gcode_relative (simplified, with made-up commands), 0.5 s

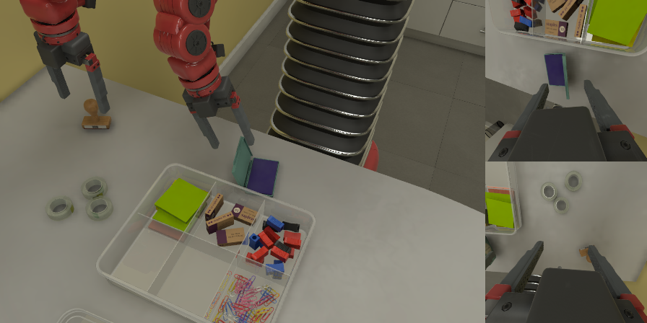R 648 -297 189, 0 0 -100, 0 -100 0, 80. L 550 -46 102, -9 32 -94, 24 -91 -33, 63. Camera 1077 226 736, -59 -28 -76, -43 90 1

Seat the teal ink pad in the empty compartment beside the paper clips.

T1 G91 G1 X0.0 Y-0.1 Z0.0
T2 G91 G1 X-2.4 Y11.5 Z-32.8 A-0.6 B-0.3 C0.0 S26.2
